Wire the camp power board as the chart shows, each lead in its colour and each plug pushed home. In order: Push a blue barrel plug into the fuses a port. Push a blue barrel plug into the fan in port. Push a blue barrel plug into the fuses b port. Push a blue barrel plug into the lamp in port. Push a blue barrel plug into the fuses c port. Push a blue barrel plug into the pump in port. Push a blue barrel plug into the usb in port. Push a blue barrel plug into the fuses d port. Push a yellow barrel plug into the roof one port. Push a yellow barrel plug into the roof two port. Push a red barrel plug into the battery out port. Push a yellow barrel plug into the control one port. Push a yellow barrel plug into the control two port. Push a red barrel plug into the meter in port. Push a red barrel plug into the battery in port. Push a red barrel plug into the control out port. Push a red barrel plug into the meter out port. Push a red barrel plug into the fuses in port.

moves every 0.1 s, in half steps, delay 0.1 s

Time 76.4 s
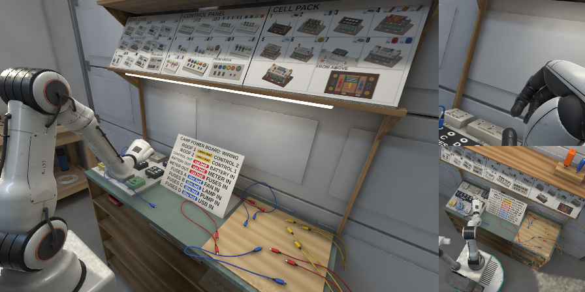C524 R400625494486567573532433567009t524545654i525589657m509561605r486557594l470556585e397522367

R515508447491524469500
R515510451489522470500
R517510457487522470500
R520510463485524469500
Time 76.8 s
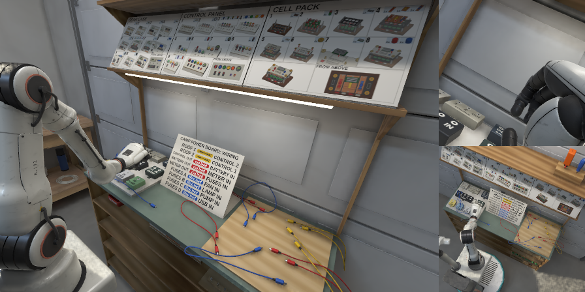C524 R405628483514572568529431566009t524545654i525589657m509561605r486557594l470556585e392519360

R519508465481524470500
R518510461478522474500
R518510455476522475500
R519508448474522477500
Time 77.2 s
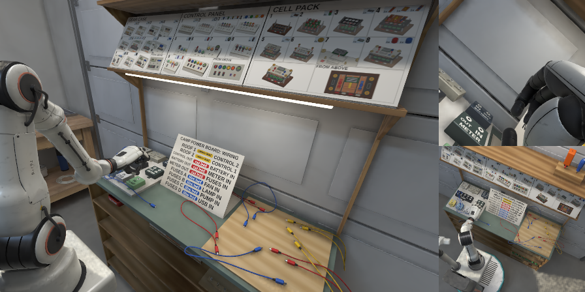C524 R411630474541574553527435571009t524545654i525589657m509561605r486557594l470556585e390518356

R518508443471522480500
R517508441467522483500
R517508441466524485500
R518510446465526492500
